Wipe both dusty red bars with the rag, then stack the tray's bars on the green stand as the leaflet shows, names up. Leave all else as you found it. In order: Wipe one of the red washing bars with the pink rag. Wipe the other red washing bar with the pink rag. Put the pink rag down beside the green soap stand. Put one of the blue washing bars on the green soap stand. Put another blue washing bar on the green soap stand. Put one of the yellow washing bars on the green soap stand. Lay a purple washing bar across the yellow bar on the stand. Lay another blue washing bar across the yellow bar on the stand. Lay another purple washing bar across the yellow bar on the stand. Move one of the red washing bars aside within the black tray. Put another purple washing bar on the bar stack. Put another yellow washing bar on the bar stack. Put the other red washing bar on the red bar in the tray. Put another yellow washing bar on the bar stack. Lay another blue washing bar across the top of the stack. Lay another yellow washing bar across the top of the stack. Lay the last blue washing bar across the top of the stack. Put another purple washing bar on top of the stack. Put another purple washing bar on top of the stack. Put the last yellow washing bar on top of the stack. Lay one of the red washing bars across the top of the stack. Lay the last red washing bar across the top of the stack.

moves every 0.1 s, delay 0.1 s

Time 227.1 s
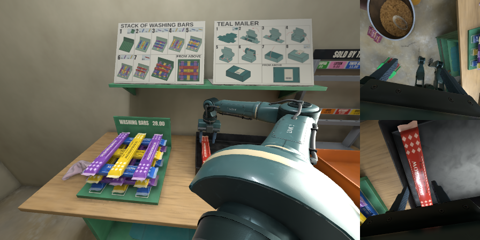C526 R539600390500600500599500487058e586535331 L387537238501600501557499582110e405496167 E445526

R500503500
R500502499
hold
hold
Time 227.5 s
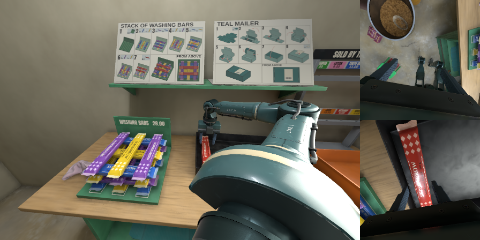C526 R539601390500600500599500487058e586535331 L387537238501600501557499582110e405496167 E445526

hold
R500506500
R500514499
R500526499
R500533499
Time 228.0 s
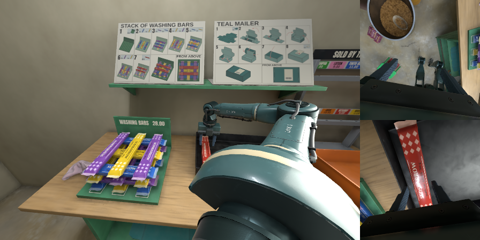C526 R539606390500600500599500487058e585535332 L387537238501600501557499582110e405496167 E445526

R500530499
R500523499
R500512500
hold
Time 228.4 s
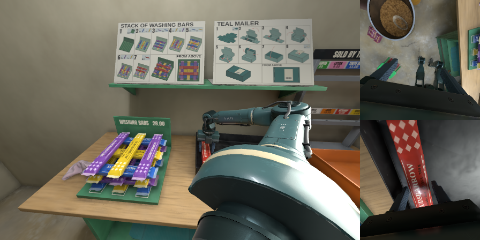C526 R539616389500600500599500487058e584536334 L387537238501600501557499582110e405496167 E445526

hold
hold
R500500500499500500460
R500500500499500500460
R500500500500500500460
